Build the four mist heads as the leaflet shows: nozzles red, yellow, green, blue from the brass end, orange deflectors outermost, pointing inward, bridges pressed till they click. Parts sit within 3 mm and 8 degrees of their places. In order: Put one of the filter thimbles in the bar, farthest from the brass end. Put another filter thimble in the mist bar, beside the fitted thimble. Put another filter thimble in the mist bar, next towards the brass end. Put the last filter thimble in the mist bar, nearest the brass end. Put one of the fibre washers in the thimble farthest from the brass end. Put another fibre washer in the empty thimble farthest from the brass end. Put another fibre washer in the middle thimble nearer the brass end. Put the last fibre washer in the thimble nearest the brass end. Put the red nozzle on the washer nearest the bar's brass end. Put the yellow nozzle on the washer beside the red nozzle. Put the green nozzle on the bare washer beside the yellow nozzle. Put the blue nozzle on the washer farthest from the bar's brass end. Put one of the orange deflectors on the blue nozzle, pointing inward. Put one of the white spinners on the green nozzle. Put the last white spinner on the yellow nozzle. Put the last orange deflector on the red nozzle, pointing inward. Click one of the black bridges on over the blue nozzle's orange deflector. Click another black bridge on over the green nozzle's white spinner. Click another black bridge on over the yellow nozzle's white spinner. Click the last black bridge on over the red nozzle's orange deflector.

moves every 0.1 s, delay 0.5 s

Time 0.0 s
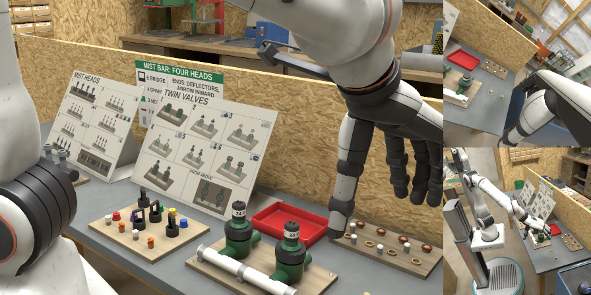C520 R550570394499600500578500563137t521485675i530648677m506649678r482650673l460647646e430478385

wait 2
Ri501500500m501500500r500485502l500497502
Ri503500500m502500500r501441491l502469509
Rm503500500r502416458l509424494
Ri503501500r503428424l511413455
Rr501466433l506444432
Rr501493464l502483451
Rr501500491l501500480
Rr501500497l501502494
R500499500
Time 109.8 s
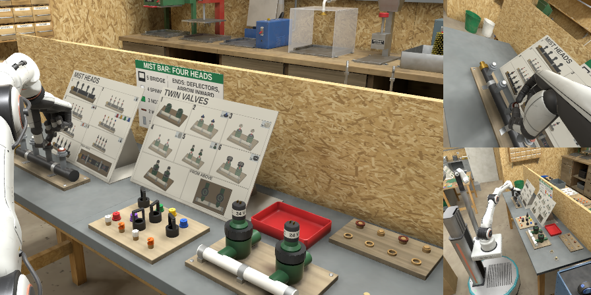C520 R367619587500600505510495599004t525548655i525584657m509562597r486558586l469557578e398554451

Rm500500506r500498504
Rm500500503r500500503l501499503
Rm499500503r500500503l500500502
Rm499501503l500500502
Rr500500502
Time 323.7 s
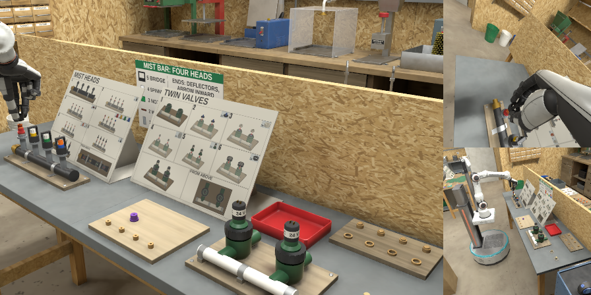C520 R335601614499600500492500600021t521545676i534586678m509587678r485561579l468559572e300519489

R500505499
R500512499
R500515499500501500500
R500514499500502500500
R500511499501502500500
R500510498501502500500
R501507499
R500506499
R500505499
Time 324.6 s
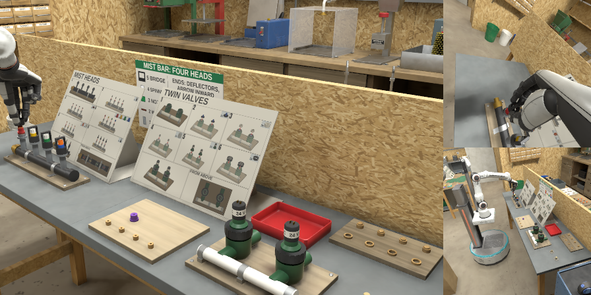C520 R335606614499600499493500600021t521545676i534586678m509587678r485561579l468559572e300519490

R500504499
R501504499
R501504499
hold
hold
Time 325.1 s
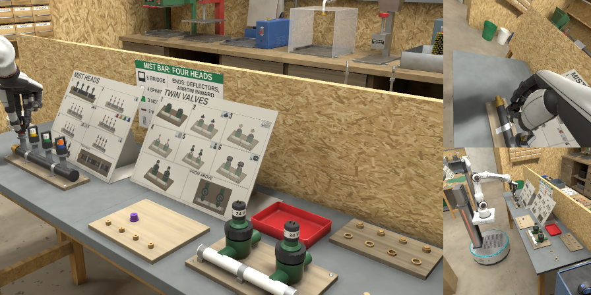C520 R335611614499600500495500600021t521545676i534586678m509587678r485561579l468559572e301519491

hold
R500503499
R500507499
R500508499
R500508499t502522493m499489495
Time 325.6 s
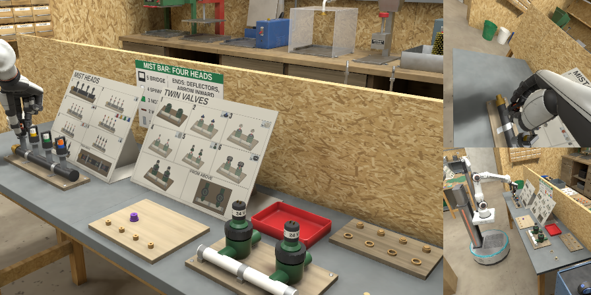C520 R336613614499600500495500600021t521545676i534586678m509587678r485561579l468559572e301519491

R500510499t502525492i498490497m499487495
R500512499t502528491i498488497m499486495
R500512499499500500500t503530490i498488496
Ri498487496
hold
hold
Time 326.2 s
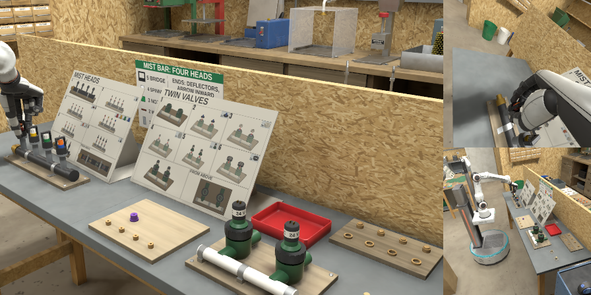C520 R336615614499600501496499600021t521544676i534586677m509586677r485561579l468559572e301519492

R500508499
R500504499
R500501499
R500498499
R500497499
R500496499t503527491i497489496m499487495
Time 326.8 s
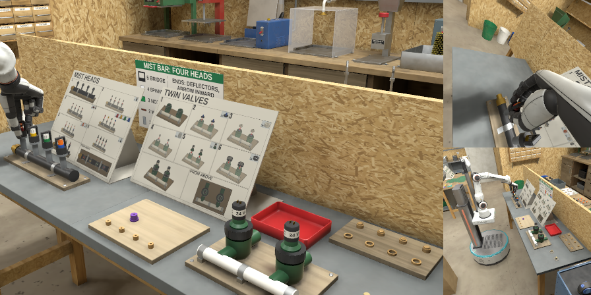C520 R336615614499600501496499600020t521544676i534585677m509586677r485561579l468559572e301519492

Rt502522493i498491497m500489496
Rt503525492i498489497m500488495
Rt503528491i498487496m500486494
Rt503530489i497487495m499485493
Rt502523493i498490496m499489495
Rt501508498i499497499m500496499
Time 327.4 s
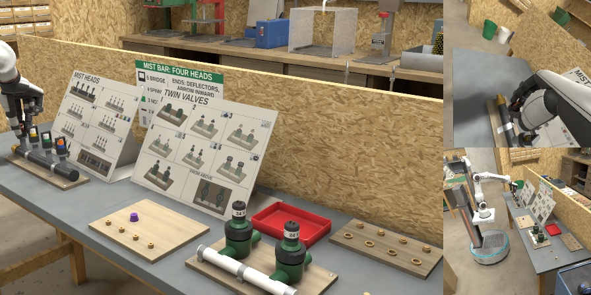C520 R336614614499600500495500600021t521544676i533586678m509586678r485561579l468559572e301519492

Rt500499500i501501500m500501500
Rt500499500i500501500m500502500
Rt500499500i500502500m500502500
Rt500498500i500502500m500502500
Rt500495499i500507500m500506499r500499502l500499502
Rm500506499
Rt500498500r500497508l501499506
Rr500498505l502498509
Rr500498509l502498508
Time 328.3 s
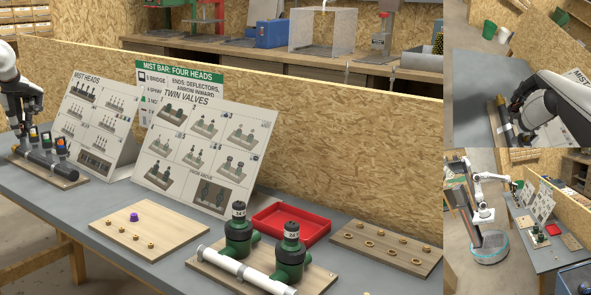C520 R336614614499600500496500600027t521541677i534588678m509589678r485561579l468559572e301519491

Rr500499507l500500504
Rr500499506l500500503
hold
hold
R500492499r500500501l501499501
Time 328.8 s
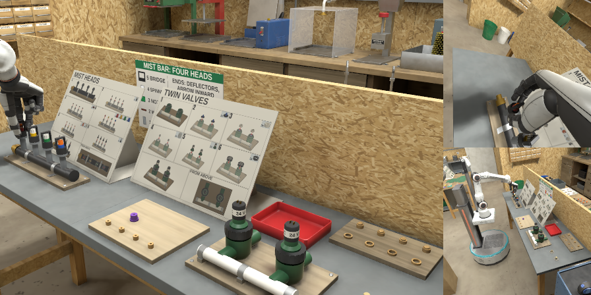C520 R336614614499600500496500600036t521538677i534595678m509595677r485558587l469556581e301519491

R500483499t500497500i500503500m500503500
R500471499t500491500i500509500m500509500
R501462499t500488500i500512500m500512500
R505457503
R511457508
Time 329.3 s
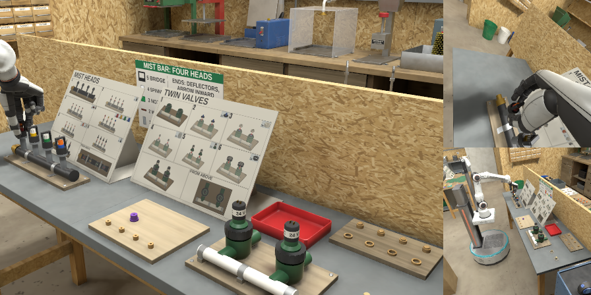C520 R336614614499600500496500600036t521538677i534595678m509595677r486557593l469556584e301519491

R518465514
R521476517
R519486515
R515491511
R509494507
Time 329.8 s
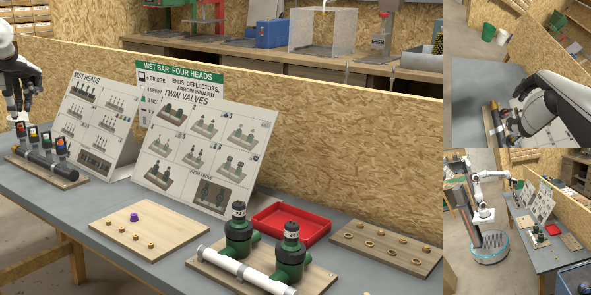C520 R338593615499600500496500600060t521526677i534607678m509607677r486557594l470556584e300519490

R505497503
R502499500
R501499499
hold
hold
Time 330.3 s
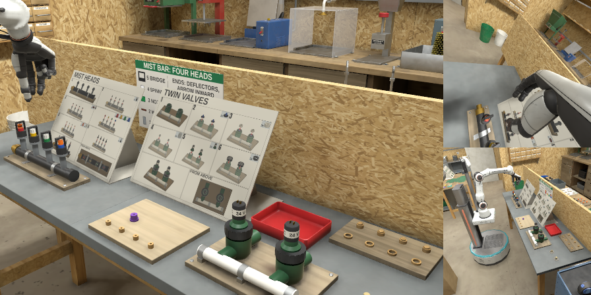C520 R346585623499600499495500600061t521526677i534607678m509608677r486557594l470556584e305520499

hold
hold
hold
hold
hold
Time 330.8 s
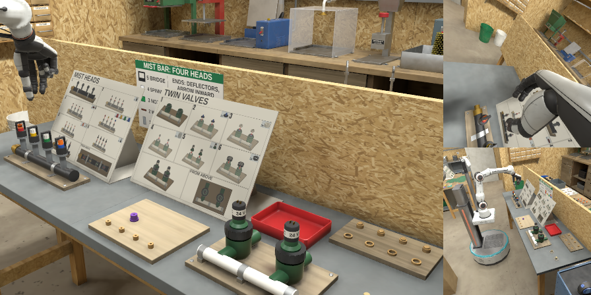C520 R347585623499600500496500600061t521526677i534607678m509608677r486557594l470556584e306520499

hold
hold
hold
hold
hold
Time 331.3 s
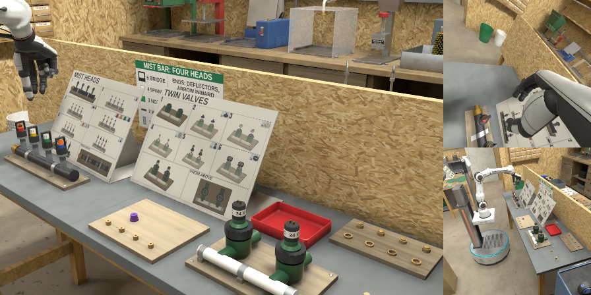C520 R347585623499600500496500600061t521526677i534607678m509608677r486557594l470556584e306520499

done
